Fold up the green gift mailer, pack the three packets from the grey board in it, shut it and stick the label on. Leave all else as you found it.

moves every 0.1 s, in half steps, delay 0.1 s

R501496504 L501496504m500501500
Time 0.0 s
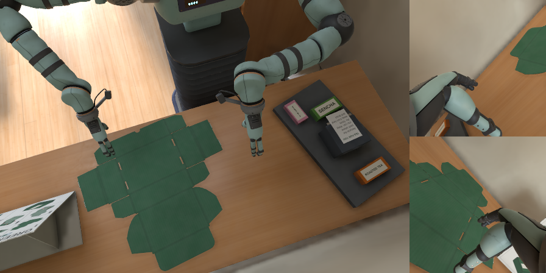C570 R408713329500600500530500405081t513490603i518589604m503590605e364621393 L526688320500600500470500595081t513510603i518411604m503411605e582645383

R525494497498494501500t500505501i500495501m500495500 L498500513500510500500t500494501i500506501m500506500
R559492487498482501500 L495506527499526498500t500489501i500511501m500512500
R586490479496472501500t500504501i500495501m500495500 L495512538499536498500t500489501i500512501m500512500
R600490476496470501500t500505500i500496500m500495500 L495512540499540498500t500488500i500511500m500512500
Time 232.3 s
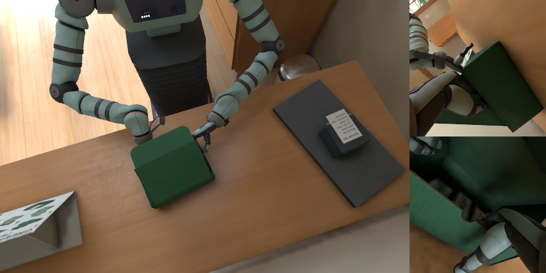C570 R447736313507599486524485404081t513489603i517588605m504590605e369697370 L488722318503519402600501504000t511466603i517456604m501456605e555704418

R500502500
Lt500479490m503512492
hold
hold
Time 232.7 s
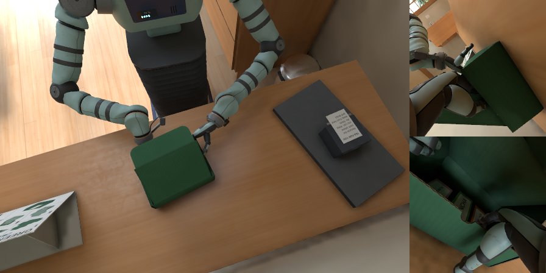C570 R447736313507599486524485404081t513489603i517588605m503590605e369697370 L488722318503519402600501504000t511466603i517456604m502456605e555704418

Lm501511493
hold
hold
Li499518490m498510494
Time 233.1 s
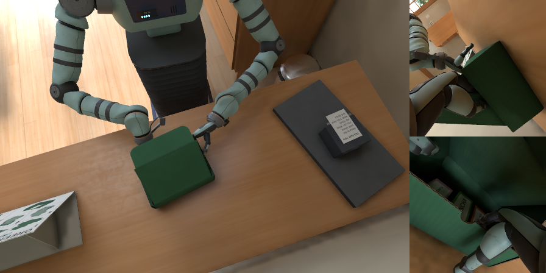C570 R447736313507599486524485404081t513489603i517588605m503590605e369697369 L488722318503519402600501504000t512466603i517456604m507456604e555704418

Rm500499501
hold
hold
hold
hold
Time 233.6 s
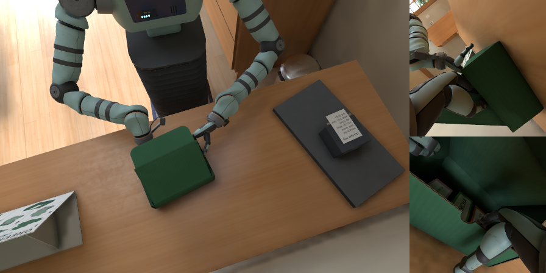C570 R447736313507599486524485404081t513489603i517588605m503590606e369697369 L488722318503519402600502504000t511466603i518456605m504456605e555704418

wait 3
Ri500502499m500501500 Lt501479490m501511493
Ri501507497m500513496
Rm500515495
Rm500515494
Ri502506497m500511496
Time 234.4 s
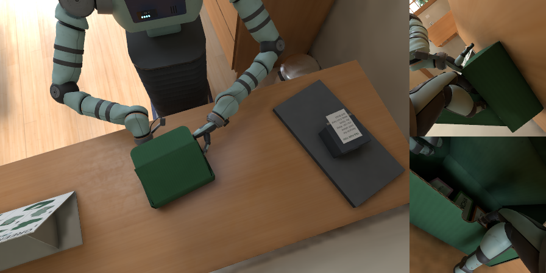C570 R447736313507599487524486404081t513489603i518592603m503602602e369697369 L488722318503519402600501504000t511466603i518456605m501456604e555704418

Ri502506497m500505499
Ri503506497m500502501
Ri501506497
Ri500506497
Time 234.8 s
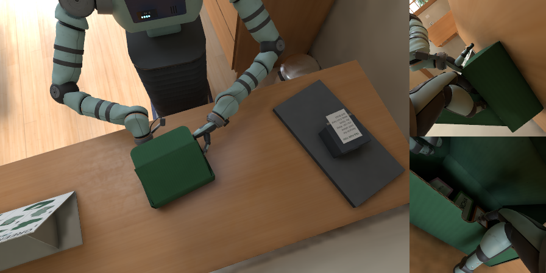C570 R447736313507599487524486404081t513489603i520595602m503609600e369697369 L488722318503519402600501504000t511466603i518456605m501456604e555704418

Ri499506497
Ri499507496
Ri500506496m500500499
hold
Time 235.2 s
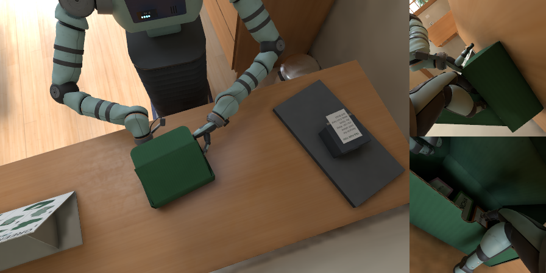C570 R447736313507599488524486404081t513489603i519602598m503609601e369697369 L488722318503519402600501504000t511466603i518456605m501456604e555704418

R499498504
R499498522i500503498m500501500
R499498537
R498500529 Lm503512492
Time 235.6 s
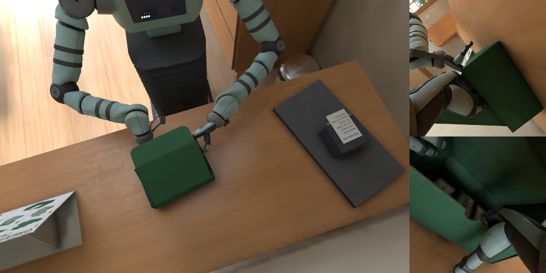C570 R447736316507599487524486404081t513489603i520603597m503609600e369698370 L488722318503519402600501504000t511466603i518456605m501456604e555704418

R498504513
R498506505
R498504501 Lm501511493
R499502498
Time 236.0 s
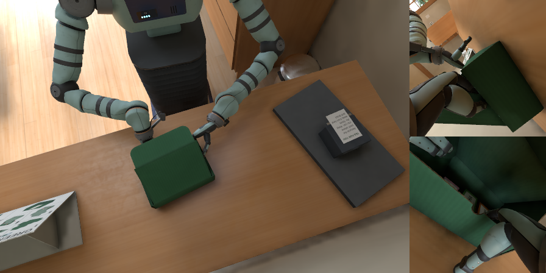C570 R447738318507599487524486404081t513489603i520604597m503610600e368699372 L488722318503519402600501504000t512466603i518456605m504456604e555704418

R503500497m501499500
R504498494m501498500
R505498492m501498501
R505498492
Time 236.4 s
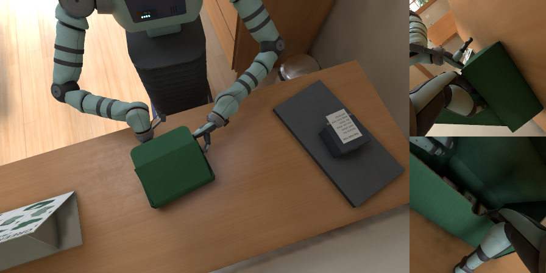C570 R448738317506599487524486404081t513489603i520604597m504609600e369699372 L488722318503519402600501504000t511466603i518456605m501456604e555704418

R505498490
R505498490m500500501 Lt502479490m503512492
R504500492m499501501
R502500495
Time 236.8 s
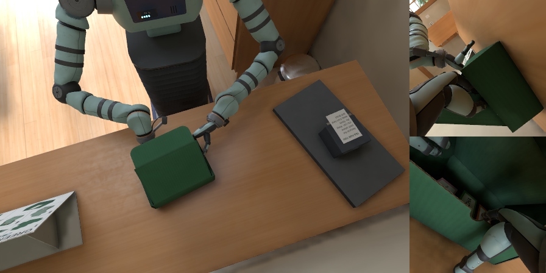C570 R449738314507599487524486404081t513489603i520604597m504609600e370699371 L488722318503519402600501504000t512466603i518456605m503456604e555704418

Rm499501500 Li498519490m501511493
Rm499500500
Rm500499499
Rm500499499
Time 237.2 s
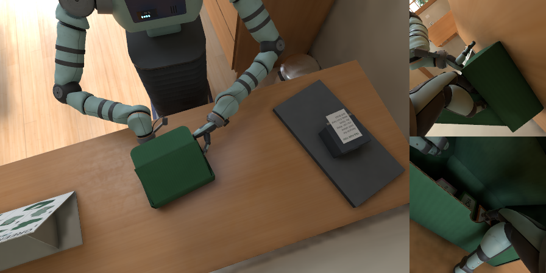C570 R449738314507599487524486404081t513489603i520604597m503610600e371699370 L488722318503519402600501504000t512466603i518456605m503456604e555704418

R499500503m501500498
R499502503m501498500
R499504503m501497501
R500504500m501495503
Ri501504497m500494505
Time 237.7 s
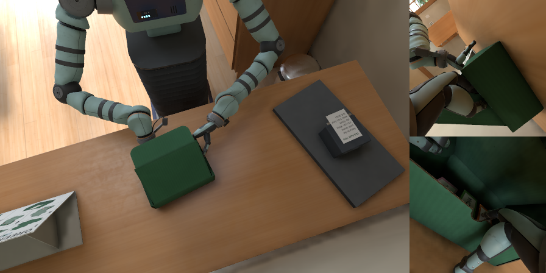C570 R449739314507599487524486404081t513489603i520605596m504611598e371699370 L488722318503519402600501504000t512466603i518456605m503456604e555704418

R501502497i501505496
R503502497i501505496m499494505
R503502497i500501499m499494505
R501504496
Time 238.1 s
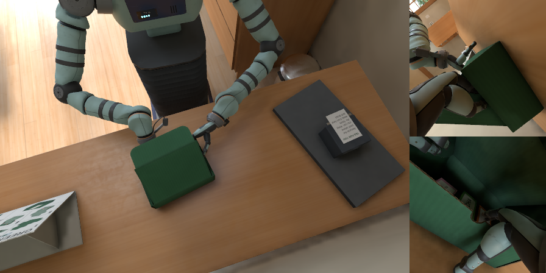C570 R449738313507599486524485404081t513489603i520607595m503609600e371699370 L488722318503519402600501504000t512466603i518456605m503456604e555704418

R501506496i500499500m501495503
Rm502497501
Rm502498500
Rm503500498
Ri500503498m503501497
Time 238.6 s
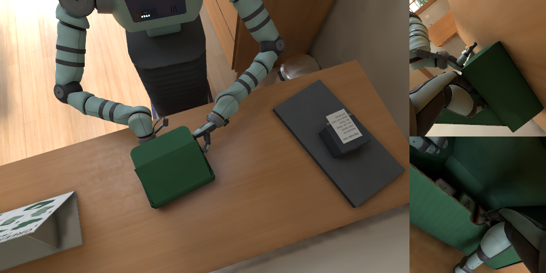C570 R450738313507599485524484404081t513489603i520603598m503608601e372699370 L488722318503519402600501504000t512466603i518456605m503456604e555704418

R502504499m503502498
R503502497i500506496
R503500497i500506496m500499503
R503500497i500505496m498495505
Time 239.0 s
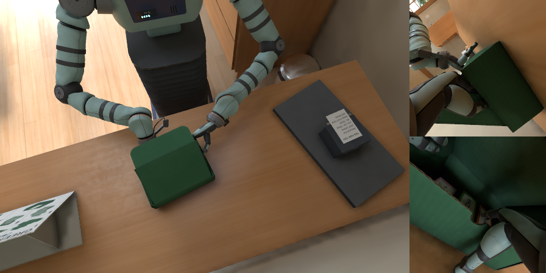C570 R450739312507599486524485404081t513489603i520605596m505611598e372699370 L488722318503519402600501504000t512466603i517456605m503456604e555704418

R502500495i500501499m497495505e505490492
R504502492i500498501m496494505
R502504493i500498501m496493505
hold
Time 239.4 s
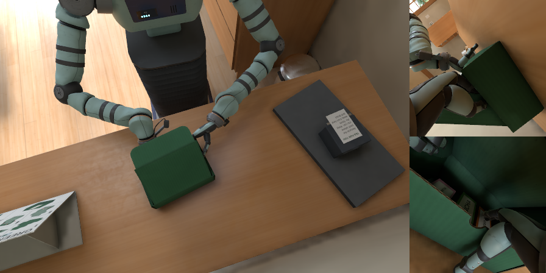C570 R451738311507599486524484404081t513489603i520606595m503609601e373698369 L488722318503519402600501504000t512466603i518456605m503456604e554704418

Rm497494502
R499506498m498498499
Rm499502497
R500502500i500502499m500502498
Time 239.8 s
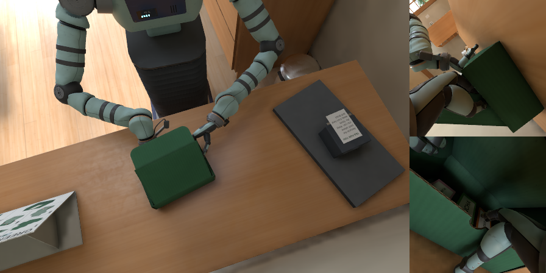C570 R451738311507599485524484404081t512489603i519603597m502609600e373698369 L488722318503519402600501504000t512466603i518456605m503456604e554704418

R495490510i500501500m500500501
R489476521t500499500m500498502
R476466534497500499500t500497499i500498501m500496503
R468464541492498496500t500498499i499493504m501489504
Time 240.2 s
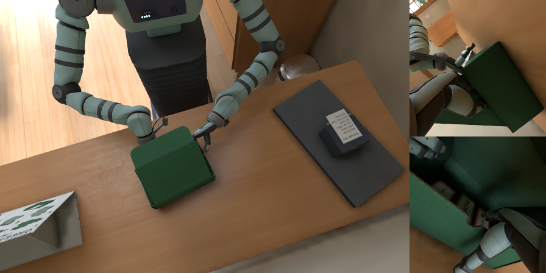C570 R449735314507599487524485404081t513489603i519603597m502609600e371697369 L488722318503519402600501504000t512466603i517456605m503456604e555704418

R473472542t500501500i499490505m501486504
R480480539i499490505m501487503
R488486530500500500500t500502501i499492504m500491502
R491492522m500494501e487496505
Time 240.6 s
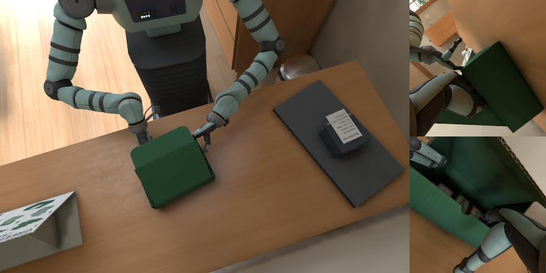C570 R443730322509598483525482405081t513488603i518593602m503595605e363698374 L488722318503519402600501504000t512466603i517456605m503456604e555704418

R494496517500502500500
R498496518500504500500
R502496523500508500500i500499500
R504498528500510500500
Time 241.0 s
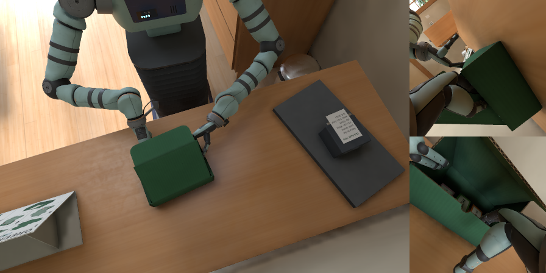C570 R442730326509598483522481404081t513489603i518590604m503590605e361698375 L488722318503519402600501504000t512466603i517456605m503456604e554704418

R505498532500510500500i500499500
R506498534501510502500i499500500
R507500536501510502500
R509500535500510500500
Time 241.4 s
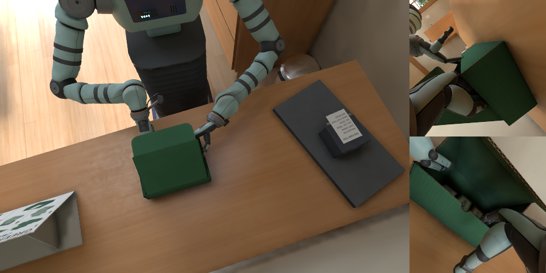C570 R444730332507598482515482403081t513489603i518588604m503590605e364703378 L488722318503519402600501503000t512466603i517457605m503456604e555704418

R509498531500510500500
R508498527500508500500e521518510
R505498519500506500500e515512505
R503498514500504500500e510510505
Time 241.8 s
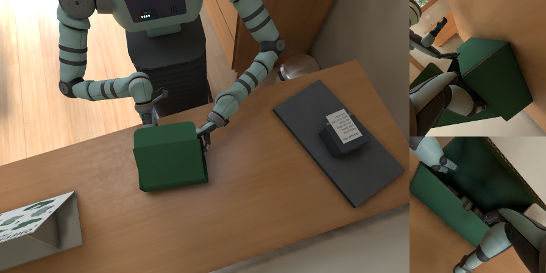C570 R445730338506598482508482402081t513489603i518590604m503590605e368709382 L488722318503519402600501503000t511467603i517457604m503457604e555704418

R501498508e508504504
Re503500501
hold
Ri499498501
R500498500498502501500
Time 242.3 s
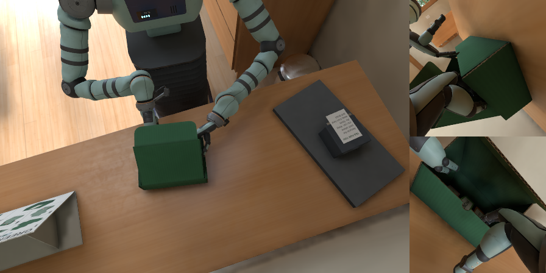C570 R446730339506598482507482402081t513489603i518590604m503590605e370710382 L488722318503519402600501503000t511467603i517457604m503457604e555704418

R501494497486502503500i499497501 Lt503477489
R501490497472500504500
R501484504465500502500i500499500
R503478514465500498500i501501500
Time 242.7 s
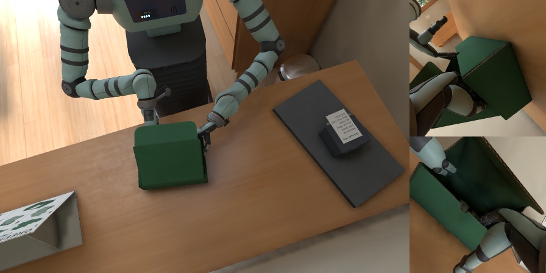C570 R446728339504595468507468405081t513489603i517588605m503590605e370710383 L488722318503519402600501503000t511467604i517457604m503457604e555704418

R506468538473500497500e500510513
R511458564482500498500e517522524
R519448570
R527438562
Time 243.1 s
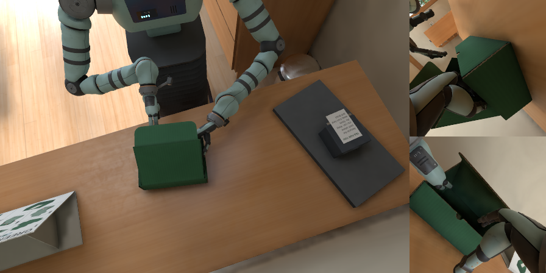C570 R448721348506588452506452413081t513489603i518589604m503590605e371713386 L488722318503519402600501503000t512467604i517457604m503457604e555704418

R532430548503498501500
R539422530505496502500
R543420512505496502500e611510506 Lm502510495
R547422495506496504500e611494494
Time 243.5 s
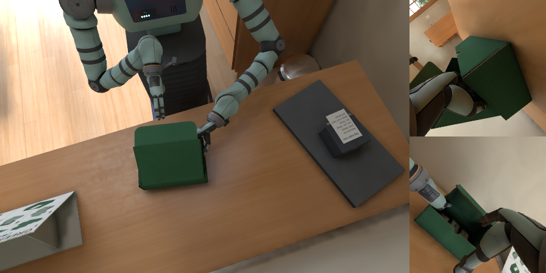C570 R455705357506589455508454411081t513489603i518589604m503590605e388721394 L488722318503519402600501503000t512467604i517457604m503457604e555704418

R547442466508496504500e589478476
R546462439511496502500e559466457 Lm499507496
R539484420516494503500e536462448
R530498414520496503500e523462447
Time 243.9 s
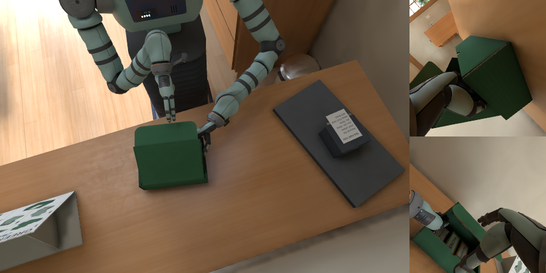C570 R466694348504593462512462408081t513489603i518589604m503590605e408717390 L488722318503519402600501503000t512467604i517457604m505456604e555704418

R522508420524498502500e517464453 Lm500508495
R516512432523500500500e512468464
R507518455515500499500
R500520477
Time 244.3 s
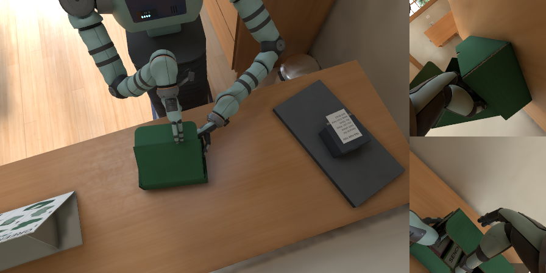C570 R471697332502598479514479403081t513489603i518589604m503590605e414709381 L488722318503519402600501503000t512467604i517457604m504456604e555704418

R497512491
hold
hold
hold
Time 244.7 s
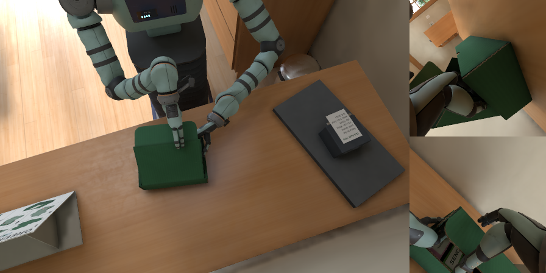C570 R471700330503598480514480403081t513489603i518589604m503590605e412709379 L488722318503519402600501503000t512467604i517457604m505456604e555704418

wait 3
Lt504477489
hold
hold
R498498501 Lt502488495i499509496m500504498
L498496501t499500500i500501500m500501500
R498500501 Lt500501500i500499500m500499500
Lt500501500i500498500m500498500
Lt500501500i500498500m500498500
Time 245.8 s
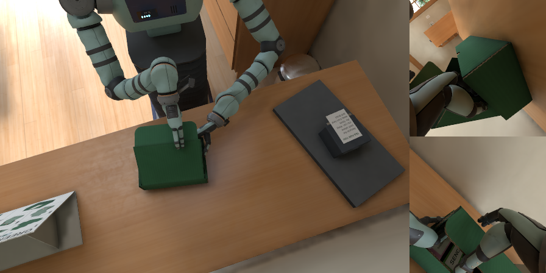C570 R471700330503598480514479403081t513489603i518589604m503590605e411709379 L488722318503519402600501503001t512469604i517456605m505455605e555704418

R498498501 L500496506t500502500i500497500m500497500
R498498501498500501500 L497492522498494501500t500509500i500490500m500491500
R499498503 L495488540494490500500i500490500m499491500
L497480561491488499500t501507500m499492500
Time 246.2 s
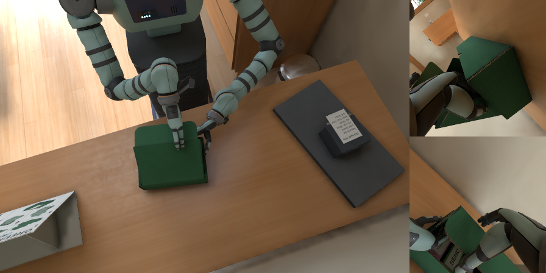C570 R471701329502598479514479403081t513489603i518589604m503590605e411709378 L488721321506518402600502506011t512473604i517450605m505450604e554706420

L502474576496486501500m499496501
L517468570512482515500
L535466549526476529500
L550472514533472537500i500499500
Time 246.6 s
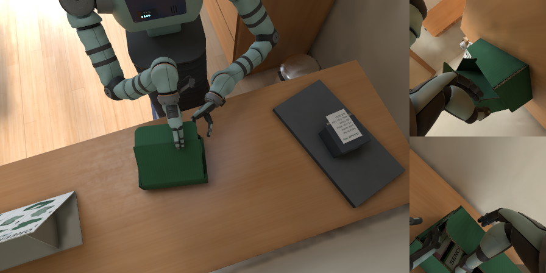C570 R471700330502598479514479403081t513489603i518589604m503590605e411709378 L491716335516523404598508518022t513478604i517444605m504444605e553713435

L555478482535472538500
R497502503498500501500 L551484458535472538500
R498508505496500499500 L543490444535470538500
R498508507493500498500 L526494433535472538500
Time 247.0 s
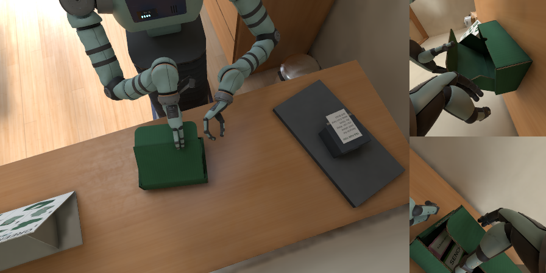C570 R471701330502598478515478404081t513489603i518589604m503590605e410709378 L503713331524553419586528543022t513478604i517443605m504444605e553713435

R497508510491500499500 L511498426535472536500
R497508510491500499500 L503502420535472536500
R496508508493500498500 L501502416533472537500
R496508508493500498500m500499500 L501504416533472537500
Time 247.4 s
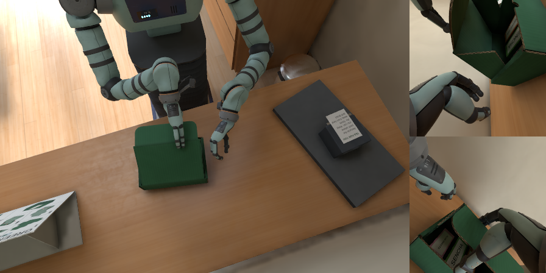C570 R471703331503596472514472405081t513489603i518590604m503591605e407710379 L506715314519579441564535568023t513478604i517443605m504444605e546711419

R497510510494500500500 L499506417535472538500
R497510510494500500500 L498504418535472538500
R496510508493500498500m500498500 L495504423535472536500
R498510507493500498500i499498501 L485508435535472536500
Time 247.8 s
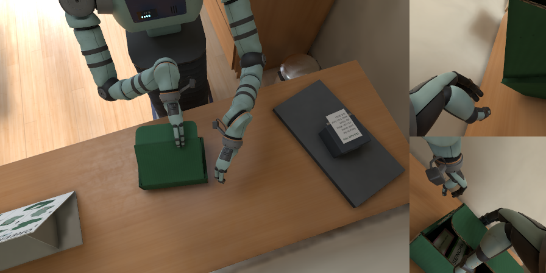C570 R471706332503594466514466407081t513489603i518590604m503591605e403711379 L506718297503594467538529588023t513478604i517443605m504444605e535704401

R498508507494500500500 L469510452533472537500
R498508507494500500500 L451514471535472536500
R497508510493500498500 L437516485535472536500e453452458
R497510510493500498500e483498495 L430516494534472534500
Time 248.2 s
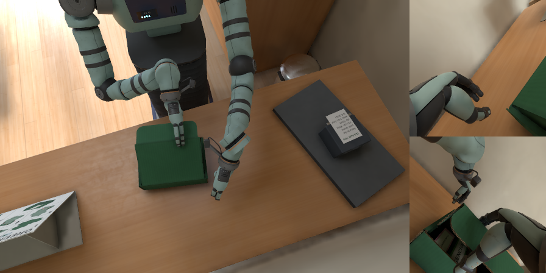C570 R471708333504592461514461409081t513489603i518589604m503590605e400712380 L497721288478597492512511599023t513478604i517443605m504444605e524692387

R498508507494500500500 L429516498532472535500
R498504505 L432516499531474533500
L441514500528478530500
Ri500499500 L465508502515486518500
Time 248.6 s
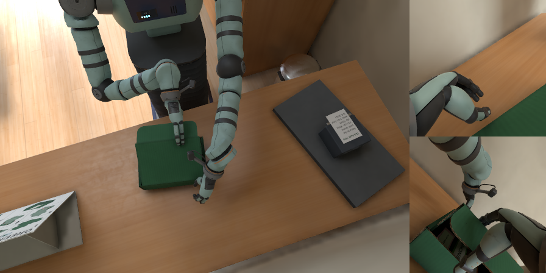C570 R470710334504591458514458410081t513489603i518589604m503590605e398712379 L481725287454588508492487599023t513478604i517443605m504444605e513683380

R501498502
hold
hold
Ri500501500m500501500
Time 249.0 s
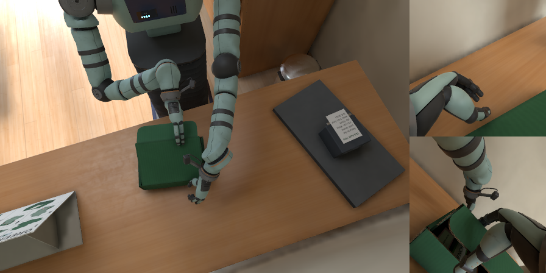C570 R470710334504591458514458410081t513489603i518587605m503589605e398712379 L478726287448585510489482598023t513478604i517443605m504444605e509679379

Ri500502499
L503494508
hold
L503496508
Ri501502499
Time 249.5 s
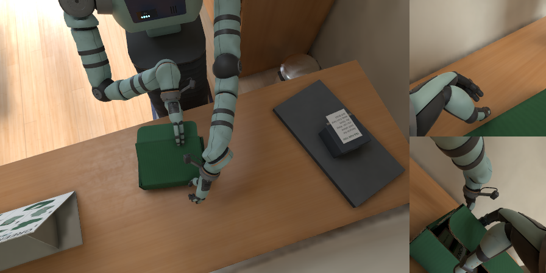C570 R470710334504591458514458410081t513489603i517588605m503590605e398712379 L479726287449585510489482598023t513478604i517443605m504444605e510680379

Ri501503499
hold
L498498507t500497501i500503501m500505500
R500500500 L498502513t500496501
R500502500502500499500i500501500 L500502517t500496500i500504500m500505500
